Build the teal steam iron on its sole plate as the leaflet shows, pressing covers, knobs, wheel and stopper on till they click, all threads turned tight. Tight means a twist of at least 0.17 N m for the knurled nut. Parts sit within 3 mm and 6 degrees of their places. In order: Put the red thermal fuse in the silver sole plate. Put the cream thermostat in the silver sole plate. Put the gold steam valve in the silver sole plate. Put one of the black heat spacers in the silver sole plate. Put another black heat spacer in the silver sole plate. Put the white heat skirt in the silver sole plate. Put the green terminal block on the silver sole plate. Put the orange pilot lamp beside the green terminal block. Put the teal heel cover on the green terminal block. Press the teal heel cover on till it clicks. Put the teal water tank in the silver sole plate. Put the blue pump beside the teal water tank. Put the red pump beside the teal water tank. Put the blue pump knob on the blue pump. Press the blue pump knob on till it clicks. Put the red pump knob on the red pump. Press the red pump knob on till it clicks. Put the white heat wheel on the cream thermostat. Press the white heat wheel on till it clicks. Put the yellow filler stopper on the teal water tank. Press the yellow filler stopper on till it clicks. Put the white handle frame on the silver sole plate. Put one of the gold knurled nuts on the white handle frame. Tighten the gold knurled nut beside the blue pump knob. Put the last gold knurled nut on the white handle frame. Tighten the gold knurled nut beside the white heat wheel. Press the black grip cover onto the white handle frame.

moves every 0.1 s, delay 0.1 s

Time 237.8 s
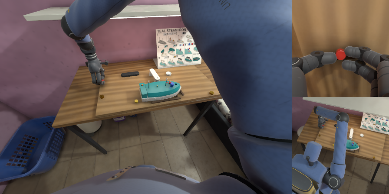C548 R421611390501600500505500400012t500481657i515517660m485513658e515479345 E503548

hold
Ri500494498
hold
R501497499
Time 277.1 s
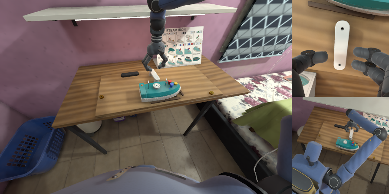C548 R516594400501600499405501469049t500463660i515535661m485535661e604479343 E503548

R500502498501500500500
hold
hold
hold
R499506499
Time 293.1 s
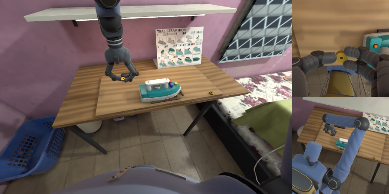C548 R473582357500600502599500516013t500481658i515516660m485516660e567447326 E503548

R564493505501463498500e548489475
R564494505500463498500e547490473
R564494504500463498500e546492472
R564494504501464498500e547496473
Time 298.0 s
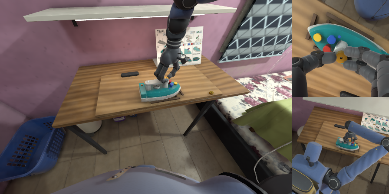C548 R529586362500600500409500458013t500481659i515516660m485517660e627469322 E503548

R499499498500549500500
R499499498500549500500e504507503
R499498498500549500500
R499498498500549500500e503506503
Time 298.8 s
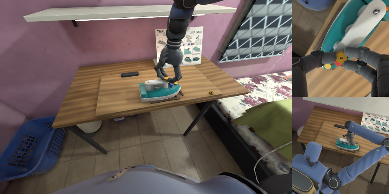C548 R529586362500600500446500584013t500481659i515516660m485517660e629474324 E503548

R499499499500529500500t500497500i500503500m500503500
R499499499500511500500t500496500i500504500m500504500
Rt500495500i500506500m500505500
Rt500497500i500505500
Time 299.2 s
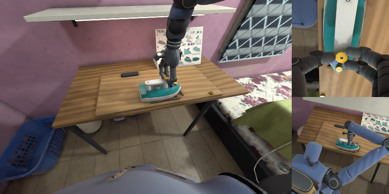C548 R529586362500600500478500597020t500477659i515519660m485520660e629474325 E503548

Ri500503500
R499499499500497500500
R499499499500480500500
R499499500500462500500e500497497
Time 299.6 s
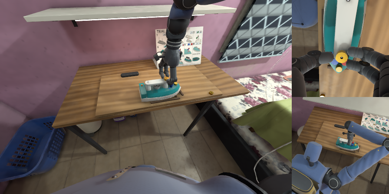C548 R529586362500600500476500597026t500475659i515523660m485523660e629474325 E503548

R499498500500454500500t500501499
R500498499501452499500
R500499499501452499500e499496497
R500499500500452500500
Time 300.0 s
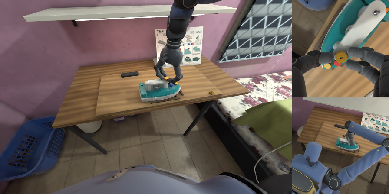C548 R529586362500600500424500565025t500475659i515523660m485523660e629473324 E503548

R499498500500452500500e499495496
R499499500500452500500
R499499500501453500500e498494496
R499499500501452500500
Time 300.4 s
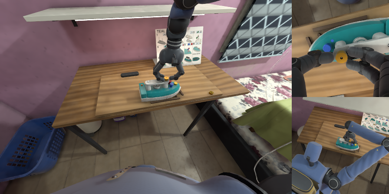C548 R529586362500600499400500492025t500476658i515523660m485523660e627469322 E503548

R499498500501452500500
R498499500500452499500e497496498
R498499500500452499500
R497498499501451500500e496493496
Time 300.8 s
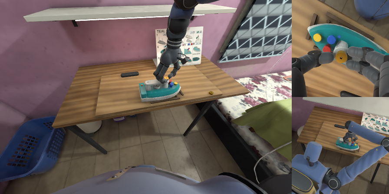C548 R529586363500600500429500429025t500476658i515523660m485523660e625467321 E503548

R498499499501451500500
R499499499500450500500e497494497
R498499499500450500500
R498498499501450500500
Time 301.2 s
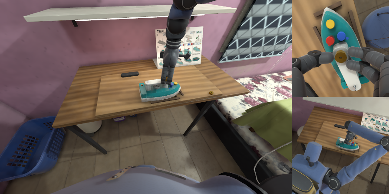C548 R529586363500600499494499400025t500476658i515523660m485523660e624464319 E503548

R498499499501450500500e497494496
R498499499500450500500
R498498498500450500500
R499499498501450500500e497494495
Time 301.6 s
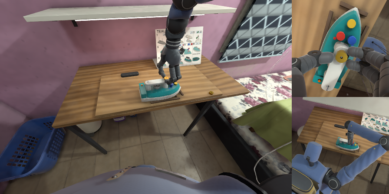C548 R529586363500600499555500417025t500476658i515523660m485523660e622461318 E503548

R499499498501450500500
R498498498501450500500
R499499498500450500500e496494496
R499499499500449499500
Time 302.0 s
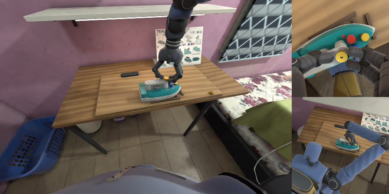C548 R528586362500600500597500475025t500476658i515523660m485523660e621459316 E503548

R498498498501449500500
R499499498501450500500e498495495
R500499498500450500500t500501500i500498500m500499500
R499499499500450500500t500502499i500498499m500498499e496494495
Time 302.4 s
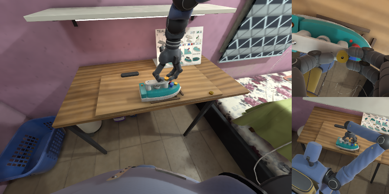C548 R529586362500600500588500547025t500476658i515523660m485523660e619455314 E503548

R500499499500450500500t500501500i500498500m500498500
R500498499501462500500t500504500i500495500m500495500
R499498499500483500500m500495500
R499499499500496500500t500504500i500495500m500495500
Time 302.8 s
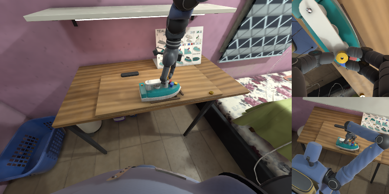C548 R529586362500600500537500593019t500479658i515519660m485520660e617452312 E503548

Rt500503500i500495500m500500499
Rt500498500i500495500
Rt500500499i500499499m500498499
Rt500502499i500498498m500495499
Rt500505498i500496497m500494498
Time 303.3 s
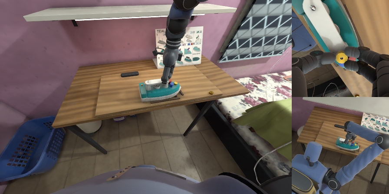C548 R529586362500600500536500593015t500480658i515516660m485518660e617452312 E503548

R499499499500513500500e501501502
R499499499500532500500t500505498i500495498m500493498
R498499499500545500500
R498499499500549500500e505509505
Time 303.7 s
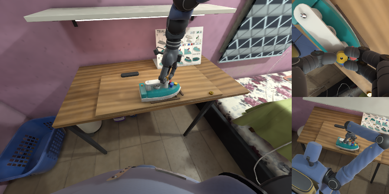C548 R529586362500600500562500579013t500481658i515516660m485518660e617453312 E503548

R498499499500549500500
R498499499500549500500
R499499499500549500500e506509506
R499499500500549500500
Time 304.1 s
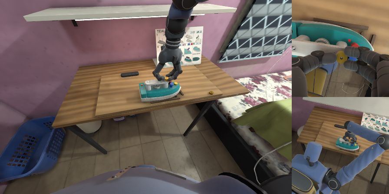C548 R528586362500600500598500520013t500481658i515516660m485518660e619456315 E503548

R499499500500549500500e506508505
R499499499500549501500
R499499499500549501500e507509505
R499499500499549500500
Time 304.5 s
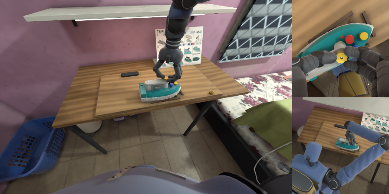C548 R529586363500600500582500442013t500481658i515516660m485517661e622460317 E503548

R499499500500548500500e504508505
R499499500500548500500
R499499499500549500500e506509504
R499499499500549500500
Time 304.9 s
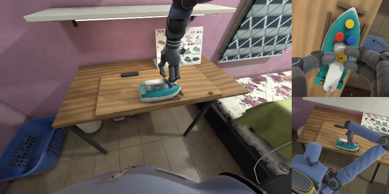C548 R529586363500600500524499403013t500481658i515516660m485517661e623463319 E503548

R499499499500549500500e506508504
R499499499500548500500
R499499499500548500500e505507503
R499499499500548500500
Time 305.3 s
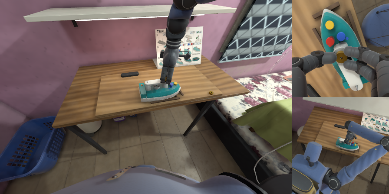C548 R529586362500600500455500411013t500481658i515516660m485517661e625466320 E503548

R499499499500549500500e505508504
R499499500500549500500
R499499499500548500500e504507503
R500499499500549500500
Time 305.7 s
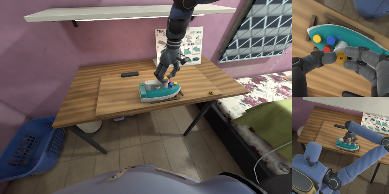C548 R529586362500600500407500462013t500481658i515516660m485517661e627469322 E503548

R500499499500549500500e504507503
R499499499500548500500m500493496
R499499499499548500500e503507504
R499499498499549500500
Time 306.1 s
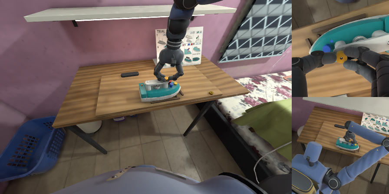C548 R529586362500600500403500523013t500481658i515515660m485517661e628471323 E503548

R499499498500549500500e503507503
R499499498500548500500t500504498i500497498m500494496
R499499498499548500500t500502499i500498499m500497498e503507503
R499499499499549500500t500499500i500501500m500500501
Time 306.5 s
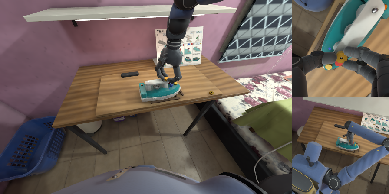C548 R529586362500600500449500586013t500481658i515516660m485517660e629474324 E503548

R499499499500540500500t500498500i500502500m500502500
R499499499500521500500t500497500i500503500m500503500
R499499499500506500500t500496500i500504500m500504500
Rt500496500i500506500m500505500
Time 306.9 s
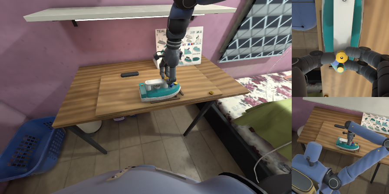C548 R529586362500600500483500599018t500479658i515518660m485519661e629475325 E503548

Rt500498500i500506499
Ri500503499m500502499
R499499499500491500500i500501500e500497498
R499499499500472499500
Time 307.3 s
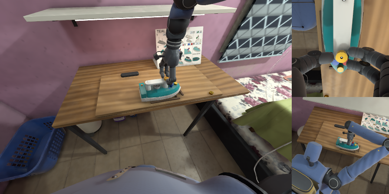C548 R529587362500600500479500598025t500476658i515524660m485523660e629475325 E503548

R499498499500457499500
R500499499500452500500i500499500e501497496
R500499500501452500500
R500498499501452500500e500495495
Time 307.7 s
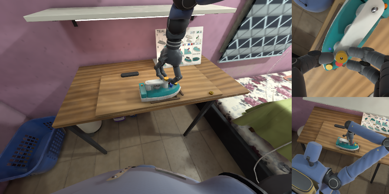C548 R529586362500600500423500564025t500476658i515523660m485523660e628472324 E503548

R499498500500452500500
R499499500500451500500e499496497
R499499500500451500500
R499498500501451500500e499495496
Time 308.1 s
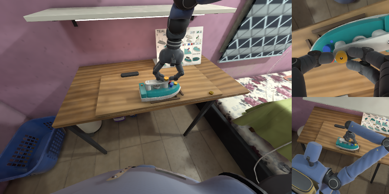C548 R529586362500600499400500507025t500476658i515523660m485523660e628471323 E503548

R499499500501452500500
R499499500501452499500e498495497
R499499500500452499500
R498498500500451500500e497494497
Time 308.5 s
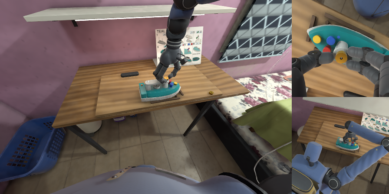C548 R529586363500600500420500440025t500476658i515523660m485523660e626468321 E503548

R498499499500451500500
R498499499501451500500e498494496
R498499499501451500500
R498498499501452500500e497495496
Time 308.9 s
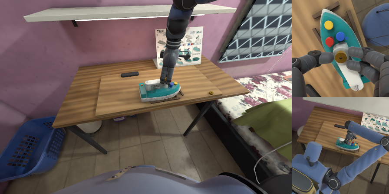C548 R529586363500600500479500402025t500476658i515523660m485523660e625465320 E503548

R498499499500452500500
R498499499500452500500e497495497
R498499499500451500500
R498498498501452500500e497494496
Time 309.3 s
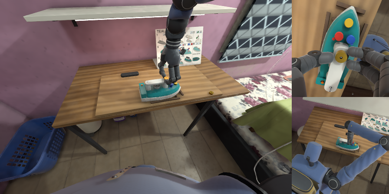C548 R529586363500600499555499417025t500476658i515523660m485523660e622462318 E503548

R499499498501452500500
R499499498501451500500e497494496
R498499498500451500500
R498498498500452500500e496494496
